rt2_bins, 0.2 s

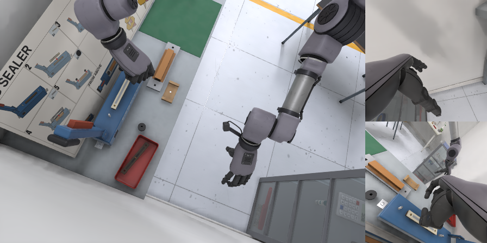R 345 -374 115, 15 -7 -99, 27 96 -3, 13, tips 15 27 109, 23 66 110, 5 44 74, -11 40 66, -27 38 59. L 568 -19 -4, 0 0 -100, -100 0 0, 96, tips 15 12 123, 26 -105 124, 5 -106 125, -16 -106 122, -40 -102 103. Base. Camera 674 -308 774, -29 14 -95, -10 98 18

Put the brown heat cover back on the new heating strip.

0 128 128 128 128 128 128 155 128 112 139 130 146 140 128 138 154 128 128 128 128 128 128 128 128 128 128 128 128 0 128 128 128 128 128 128 128 128 128 128 128 128 128 128 128 128 128 128
